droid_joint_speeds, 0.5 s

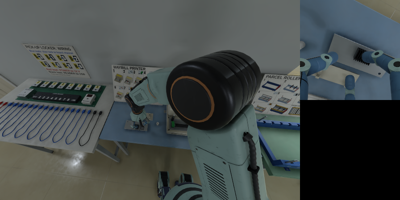R joints -41 28 107 -10 40 -35, 340 310 81, -1 -1 -100, 13 99 -1, 47, tips 0 -31 147, 27 16 146, -27 16 147. Torso joints 250. Base. Camera 50 217 692, 63 6 -78, 9 -100 0

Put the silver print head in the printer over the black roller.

[-0.07, 0.09, -0.10, -0.01, 0.01, -0.11, 0.67, 0.000, 0.000, 0.000, 0.000, 0.000, 0.000, 0.000, 0.000, 0.000, 0.000, 0.000, 0.000, 0.000]
